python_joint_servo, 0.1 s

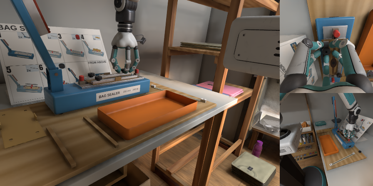R joints -8 44 93 0 44 -118, 634 85 113, 0 0 -100, -59 81 0, 36, tips 0 -26 146, 25 -8 146, 15 21 146, -15 21 146, -24 -8 146. Torso joints 785. Base. Camera 34 494 264, 72 -61 -33, -63 -78 6
arm.servo_j([-0.146, 0.760, 1.618, 0.000, 0.766, -2.053])
arm.gripper.move(0.036)
arm.move_thumb(0.000, -0.026, 0.146)
arm.move_index(0.025, -0.008, 0.146)
arm.move_middle(0.015, 0.021, 0.146)
arm.move_ring(-0.015, 0.021, 0.146)
arm.move_little(-0.024, -0.008, 0.146)
torso.move(0.785)
base.move(0.000, 0.000, 0.000)

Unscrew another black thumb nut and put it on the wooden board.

arm.servo_j([-0.145, 0.760, 1.618, 0.002, 0.767, -1.584])
arm.move_middle(0.016, 0.021, 0.146)
arm.move_ring(-0.016, 0.021, 0.147)
arm.move_little(-0.025, -0.007, 0.146)
